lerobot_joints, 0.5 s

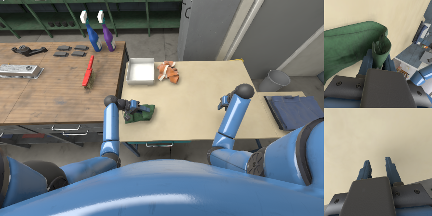R joints 29 8 111 3 -110 -16, 454 -406 901, 17 -3 -99, -19 -98 0, 35. L joints 5 7 90 53 -98 2, 481 73 863, 1 -80 -60, 0 -60 80, 26. Torso joints 688. Base. Camera 95 -4 1596, 48 -3 -88, -6 -100 0
{"right_j1.pos": 28.6, "right_j2.pos": 8.1, "right_j3.pos": 111.2, "right_j4.pos": 3.3, "right_j5.pos": -109.8, "right_j6.pos": -16.0, "right_grip.pos": 37, "left_j1.pos": 5.0, "left_j2.pos": 7.0, "left_j3.pos": 90.0, "left_j4.pos": 53.2, "left_j5.pos": -97.5, "left_j6.pos": 2.4, "left_grip.pos": 28, "t1.pos": 688.0, "forward.pos": 0.0, "left.pos": 0.0, "turn_left.pos": 0.0}

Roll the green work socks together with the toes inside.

{"right_j1.pos": 28.6, "right_j2.pos": 8.1, "right_j3.pos": 111.2, "right_j4.pos": 3.3, "right_j5.pos": -109.8, "right_j6.pos": -16.0, "right_grip.pos": 37, "left_j1.pos": 6.1, "left_j2.pos": 6.5, "left_j3.pos": 96.0, "left_j4.pos": 50.1, "left_j5.pos": -100.7, "left_j6.pos": 5.2, "left_grip.pos": 36, "t1.pos": 688.0, "forward.pos": 0.1, "left.pos": 0.0, "turn_left.pos": 0.0}
